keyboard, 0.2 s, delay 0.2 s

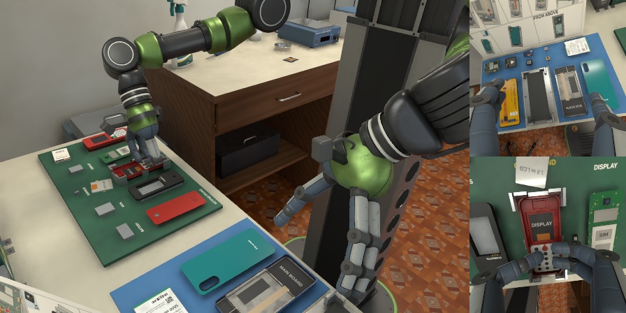R -194 467 676, -3 100 4, -62 -5 78, 10, tips 0 -14 129, 12 13 131, -12 13 130. L 108 337 311, -43 82 -37, -40 19 89, 126, tips 0 75 145, 12 -74 147, -12 -74 147. Base. Camera 491, 1 55 84, 100 -3 0

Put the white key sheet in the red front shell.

R> r6
